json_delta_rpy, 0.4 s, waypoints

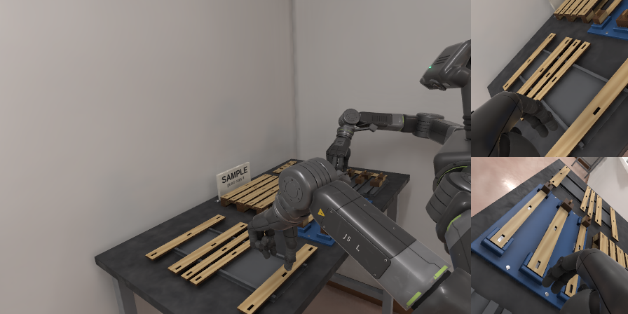R 485 -217 81, 0 1 -100, -1 100 1, 43, tips 15 18 124, 23 76 126, 6 76 126, -10 40 66, -22 39 60. L 336 452 129, 0 0 -100, -96 29 0, 41, tips 15 -19 125, 24 -75 126, 6 -75 126, -10 -40 66, -21 -39 60. Base. Camera 14 907 502, 65 -71 -27, -75 -66 -8

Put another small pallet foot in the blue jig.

{"right": {"position": {"x": 28.3, "y": -97.5, "z": -18.6}, "rotation": {"roll": -0.3, "pitch": 0.1, "yaw": 0.0}, "thumb": {"thumb_x": 0.0, "thumb_y": 0.1, "thumb_z": 0.0}, "middle": {"middle_x": 0.0, "middle_y": 0.1, "middle_z": 0.0}, "ring": {"ring_x": 0.0, "ring_y": 0.1, "ring_z": -0.7}, "little": {"little_x": 0.2, "little_y": -0.1, "little_z": -0.1}}, "left": {"position": {"x": 0.2, "y": -0.2, "z": -0.2}, "thumb": {"thumb_x": 0.1, "thumb_y": 0.2, "thumb_z": 0.0}, "index": {"index_x": -0.1, "index_y": -0.4, "index_z": 0.0}, "middle": {"middle_x": 0.0, "middle_y": -0.4, "middle_z": 0.0}, "ring": {"ring_x": -0.1, "ring_y": 0.0, "ring_z": -0.4}, "little": {"little_x": 0.2, "little_y": 0.1, "little_z": 0.1}}, "base": {"forward": -0.1, "left": 0.0, "turn_left": 0.0}}
